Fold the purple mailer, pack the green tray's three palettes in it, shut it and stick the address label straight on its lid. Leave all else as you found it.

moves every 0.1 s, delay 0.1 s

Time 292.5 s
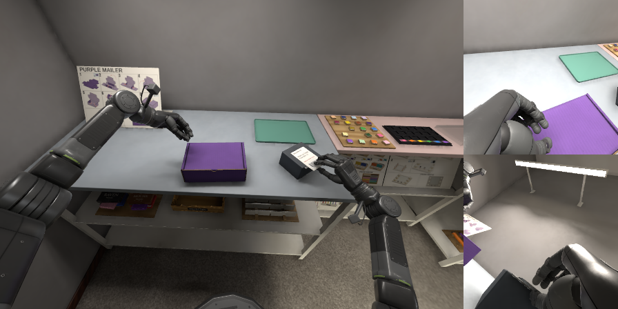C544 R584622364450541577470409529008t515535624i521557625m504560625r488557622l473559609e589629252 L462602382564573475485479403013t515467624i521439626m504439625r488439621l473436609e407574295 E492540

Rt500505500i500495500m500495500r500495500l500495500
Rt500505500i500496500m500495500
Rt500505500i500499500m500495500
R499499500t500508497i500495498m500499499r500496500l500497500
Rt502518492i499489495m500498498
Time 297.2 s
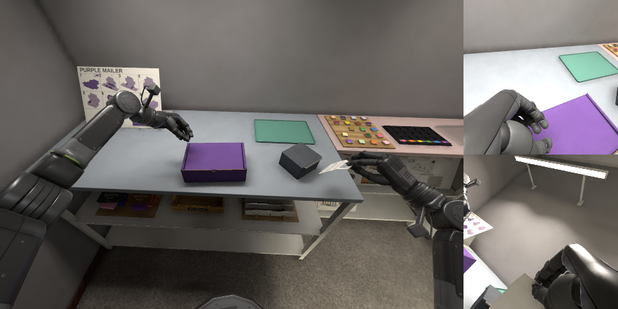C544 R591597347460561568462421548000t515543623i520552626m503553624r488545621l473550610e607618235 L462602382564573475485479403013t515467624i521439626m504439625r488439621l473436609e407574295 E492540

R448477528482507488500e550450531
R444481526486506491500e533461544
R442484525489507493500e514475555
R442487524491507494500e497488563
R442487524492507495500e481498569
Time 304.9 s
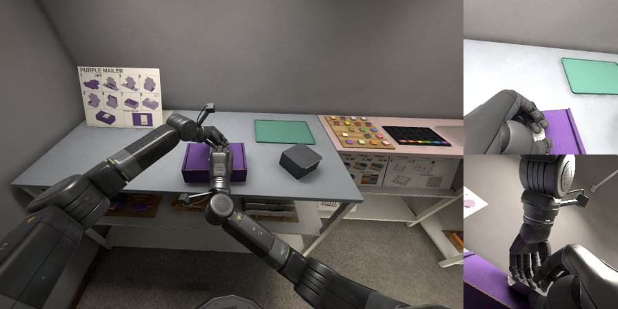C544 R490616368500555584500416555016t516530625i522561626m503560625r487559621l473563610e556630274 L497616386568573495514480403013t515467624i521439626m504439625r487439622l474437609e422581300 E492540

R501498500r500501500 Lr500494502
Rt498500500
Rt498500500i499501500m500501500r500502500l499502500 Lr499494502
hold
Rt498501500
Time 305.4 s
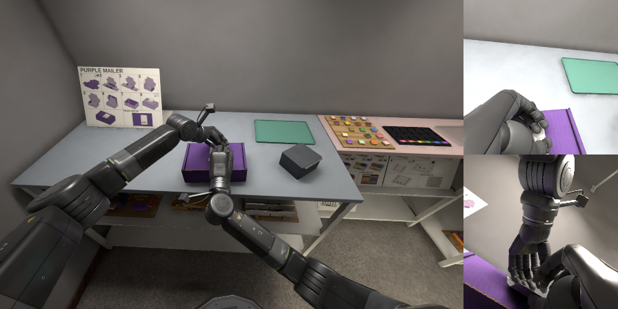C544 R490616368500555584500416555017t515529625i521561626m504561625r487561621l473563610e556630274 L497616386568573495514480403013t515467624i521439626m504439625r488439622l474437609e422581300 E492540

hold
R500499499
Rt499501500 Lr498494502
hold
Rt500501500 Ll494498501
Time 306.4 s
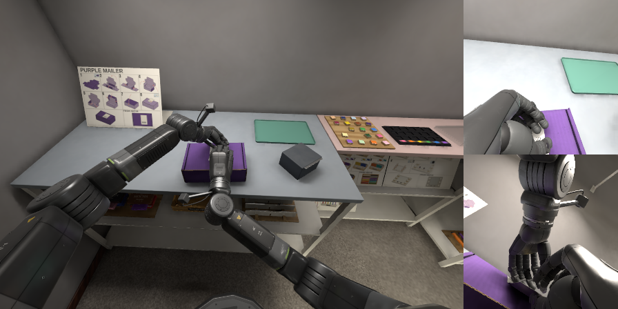C544 R490615368500555584500416555015t514532624i521562626m504561625r487562621l472565609e555630274 L497616386568573495514480403013t515467624i521439626m504439625r487437621l473437609e422581300 E492540

Ll494498501
Rt501500501
Rt502500501 Lr500496502
hold
hold
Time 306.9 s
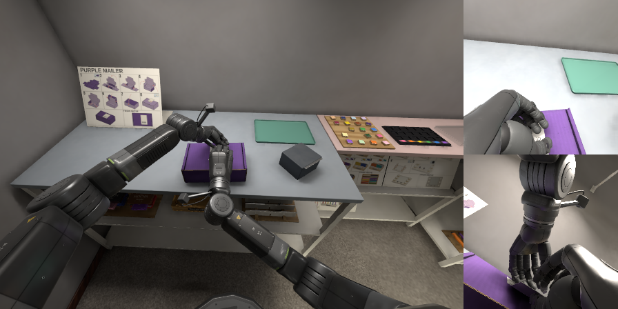C544 R489615368500555584500416555015t514531625i521562626m504561625r487562621l472565609e555630274 L497616386568573495514480403013t515467624i521439626m504439625r487437621l473437609e422581300 E492540

R501500497 Lr499496502
R501500494t502501500e503501500 Lr499497502l493497501
R501500493t500501500
R501499494
R501498494t499500500
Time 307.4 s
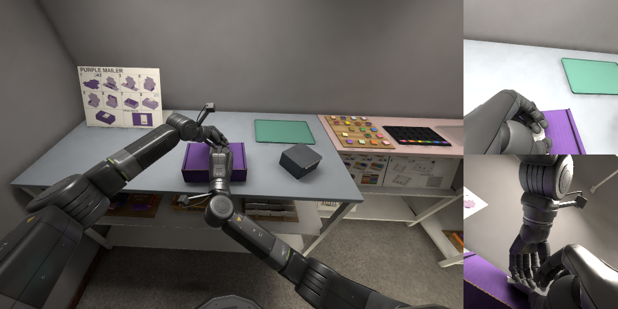C544 R489615366500555584500416555014t516532625i521562626m504561625r487562621l472565609e556630273 L497616386568573495514480403013t515467624i521439626m504439625r487438622l473438610e422581300 E492540

R501498493
R501498493
R501499493
R500498493 Lr500497501
R500499493 Ll493497500
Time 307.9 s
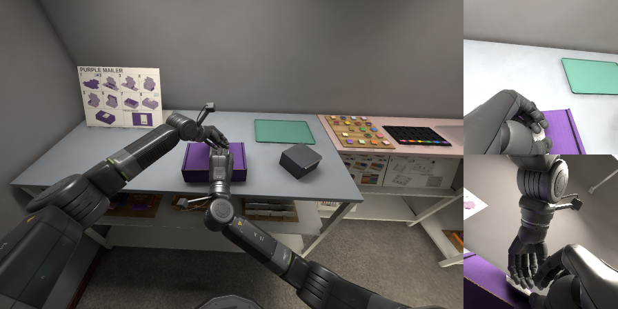C544 R490615364500555584500416555014t515532625i521562626m504561625r487562621l472565609e557631272 L497616386568573495514480403013t515467624i521439626m504439625r487438622l473438610e422581300 E492540

R500499494 Lr500498501
R501499495
R501498497
Ll494496501
Lr499498501
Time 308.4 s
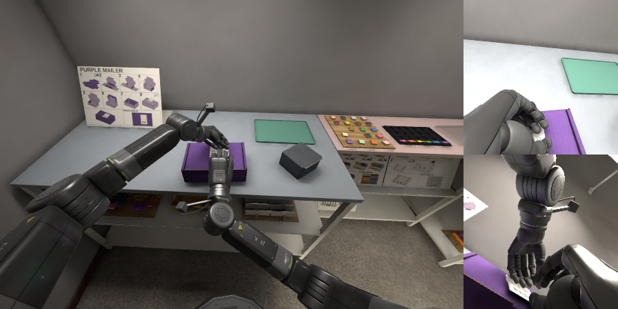C544 R490615361500555584500416555014t515532625i521562626m504561625r487562621l472565609e557631270 L497616386568573495514480403013t515467624i521439626m504439625r488438622l473438609e422581300 E492540

hold
R501499500t500499500i500501500m500501500 Ll493497501
R508497498t500497500i500503500m500503500r500503500l500502500
R518495497t500499500i500501500m500501500r500501500l501500500 L500506497
R528493495t500495500i500505500m500505500r500505500l500505500 L501506491l493496501
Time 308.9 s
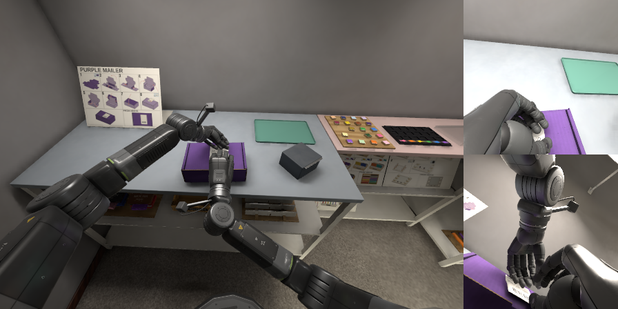C544 R492614361500555584500416555018t515531625i521563626m504563625r487564621l472566610e560631269 L497616386568573495514480403013t515467624i521439626m504439625r487438622l473438609e422581300 E492540

R532491495t500499500i501500500m500501500r501500500l500501500e528499495 L501506484
R534490494t500494500i500506500m500506500r500506500l500506500e531498495 L501507478l494497500
R534490494t501500500i500500499m499500500r500501500l500500499e531497495 L501507477l494498500
R532491495t500494500i500506500m500506500r500506500l500506500e528496494 L501506476r499500500l494499500
R529490498t500500499i500501500m500500499r501500500l500501500e525495496 L501506476l494500501
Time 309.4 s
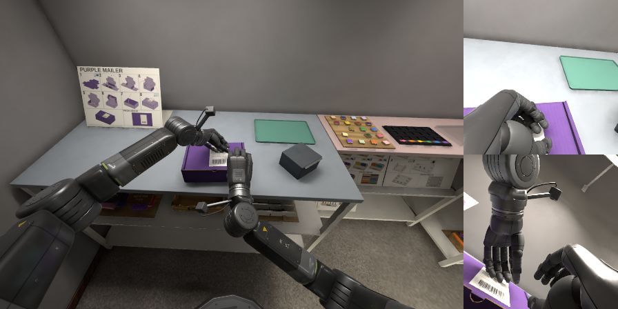C544 R507610358500555584500416555026t515526625i521567625m504567625r487568622l473569609e574630266 L497616379568573495514481403013t515467624i521439626m504439625r487437622l473435609e416583297 E492540

R524490500t500494500i500506500m500506500r500505500l500506500e520495499 L501506477l494501501
R521490502t500499500i500501500m500501500r500501500l500500499e517495501 L501506477
R519490503t500494500i500506500m500506500r500506500l500506500e516494501 L501505477
R518490503t500499500i500501500m500501500r500501500l500501500e515494501 L501505477t500502500i500499500m500498500r500499500l493499500
R517491502t500493500i500506500m500506500r500506500l500506500e514494501 L500499483t500503500i500498500m500497500r501497500l493497500
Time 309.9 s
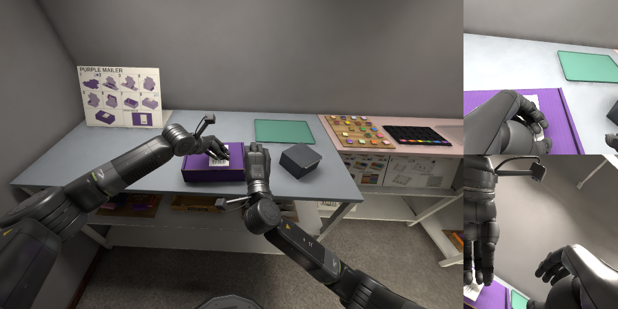C544 R517606359500555584500416555034t515522625i521572625m504572625r488572622l473574609e581628266 L498616370568573495514481403013t515467624i521439626m504439625r487438622l473437610e411585294 E492540

R515492501t500494500i500506500m500506500r500506500l500506500e513495501 L500492491t500502500i500499500m500499500r501498500l494498500
R510494501 L496481497499500501500t500504500i500496500m500496500r501495500l496495500
L491474499500500502500t500501500i500498500m500499500r500499500l497498500
L478474497501501506500t500505500i500494500m500494500r500495500l503495499
L464481495502502509500t500501500i500499500m500499500r500500499l503500500e478479494
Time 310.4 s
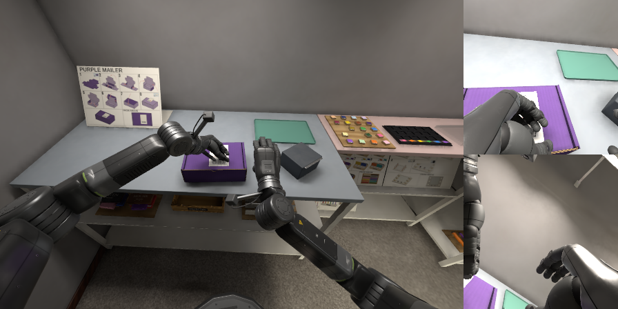C544 R523603360500555584500416555049t515515624i521579626m504579625r488580622l473582609e587626266 L496610365567574494514480403020t515471624i521436626m504435625r488434622l468432610e408582293 E492540

L453485495503502512500t500506500i500494500m500494500r500495500l504495500
L450487495503502514500t500501500i500499500m500499500r500499500l503499500
L450488495502502514500t500507500i500494500m500494500r500494500l502494500
L450488495502503514500t500501500i500499500m500499500r500499500l501499500
L457490496502502512500t500506500i500495500m500495500r500495500l500495500
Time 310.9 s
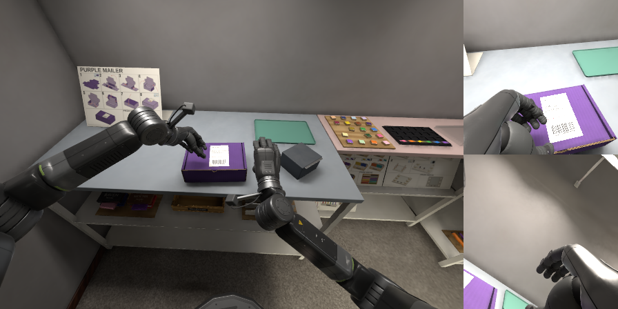C544 R523603360500555584500416555049t515515624i521579626m504579625r488580622l473582609e587626266 L475604364551586496515487402029t515475624i521431626m504431625r488430622l473428610e396573288 E492540

L466491496502502510500
L480494497501501506500
L491497498
R501499499 L499499499500500501500
hold
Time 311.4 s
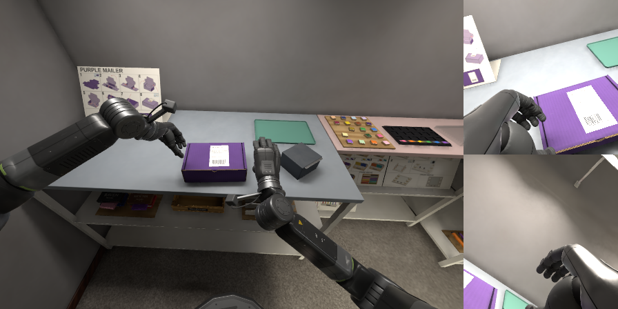C544 R523603360500555584500416555049t515515624i521579626m504579625r488580622l473582609e587626266 L460601363539592497514491401040t514481624i521426626m504426626r488425622l473424610e390569284 E492540

hold
hold
L511502508499499496500t501498500i500503500m500502500r500502500e507500507
L523505517499499492500t501496500m500501500r500507500l500506500
L534507525498499488500t501486498i500508499m500504499l500507500
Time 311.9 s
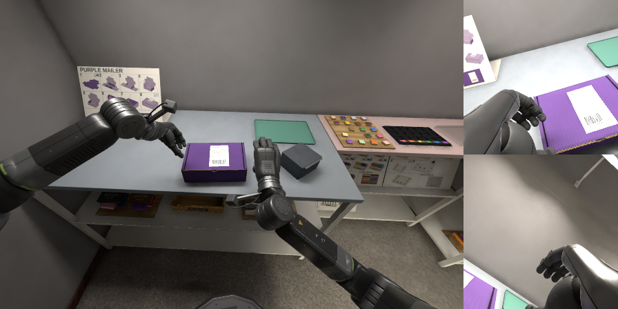C544 R524603360500555584500416555049t515515624i521579626m504579625r488580622l473582609e587626267 L462601365541591497514490402038t515480624i521427626m504426625r488426622l473424610e393569287 E492540

L537508529497498486500t500496500i500505500m500505500r500503500l500503500
L538509530497498485500t500497500i500506500m500505500r500505500l500505500
L539510530498498486500t500500501i500505500m500506500r500505500l500505500
L539510528498498487500t500498501i500506500m500505500r500505500
L539511525498498488500t500497500m500505500r500504500l500505500
